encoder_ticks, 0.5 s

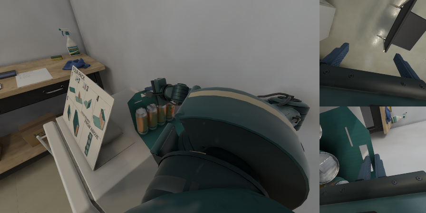R joints 112 129 -121 130 -161 32 -31, 369 -543 174, 87 -33 -35, 32 -16 93, 11. L joints 114 1 88 80 66 95 98, 390 545 296, 0 0 -100, 0 100 0, 110. Torso joints 415. Base. Head -63 38. Camera 68 -77 505, 36 -70 -61, -89 -45 0
3318,3510,670,3525,221,2408,1695,11,3348,2056,3052,2959,2802,3133,3159,110,415,0,0,2048,1331,2479

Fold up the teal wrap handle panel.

3364,3579,640,3545,201,2367,1644,9,3348,2056,3052,2958,2802,3133,3159,110,414,0,0,2048,1333,2479
